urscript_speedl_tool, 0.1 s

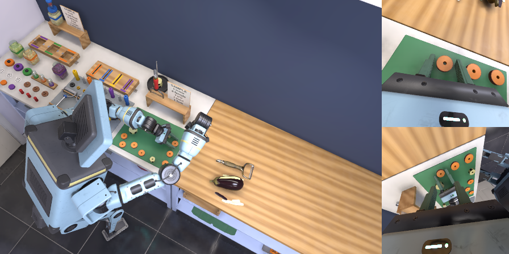R 52 1431 737, -37 93 4, -53 -18 -83, 44. L -11 1587 773, 72 65 -24, -32 0 -95, 49. Base. Camera 1612, 5 87 49, 100 -5 0

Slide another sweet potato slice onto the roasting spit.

speedl(in_tool([0.000, 0.000, 0.000, 0.00, 0.00, 0.00]), a=5) # right
rq_move(153) # right
speedl(in_tool([0.000, 0.000, 0.000, 0.00, 0.00, 0.00]), a=5) # left
rq_move(152) # left
set_base([0.000, 0.000, 0.00])
